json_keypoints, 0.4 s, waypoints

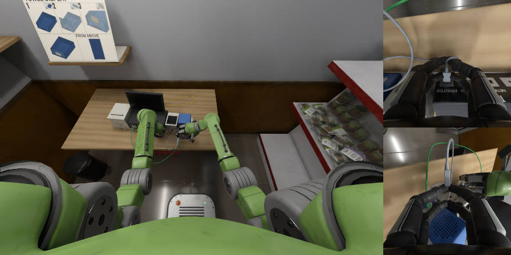R 498 75 98, 9 70 -71, 9 70 71, 0, tips 19 -6 146, 18 8 146, -18 5 145, -18 -4 145. L 532 222 42, 16 -2 -99, 13 99 0, 0, tips 19 4 146, 18 -5 147, -18 -13 146, -18 13 146. Base. Camera 100 1 809, 54 0 -84, 0 -100 0
{"right": {"points": [488.0, -9.4, 183.4, 497.6, 67.6, 91.3, 499.3, 81.6, 105.4], "thumb": [18.5, -5.7, 145.5], "index": [18.4, 7.9, 145.7], "middle": [-18.4, 4.9, 145.0], "ring": [-18.4, -4.3, 145.1]}, "left": {"points": [512.7, 224.8, 160.2, 533.6, 232.3, 41.8, 530.9, 212.5, 41.8], "thumb": [19.1, 3.5, 145.9], "index": [18.4, -5.3, 147.1], "middle": [-18.4, -13.2, 146.3], "ring": [-18.4, 12.9, 146.1]}, "base": [0.0, 0.0, 0.000]}

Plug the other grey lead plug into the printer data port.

{"right": {"points": [488.9, -9.5, 183.0, 498.3, 67.5, 90.9, 500.0, 81.5, 105.0], "thumb": [18.5, 20.4, 129.5], "index": [18.4, -31.1, 116.7], "middle": [-18.4, -30.7, 118.4], "ring": [-18.4, 31.5, 117.3]}, "left": {"points": [518.8, 224.3, 161.4, 540.4, 231.8, 43.2, 537.8, 212.0, 43.1], "thumb": [18.7, -24.7, 126.2], "index": [18.4, 36.1, 115.0], "middle": [-18.4, 28.0, 118.7], "ring": [-18.4, -27.7, 119.0]}, "base": [0.3, 0.0, -0.001]}
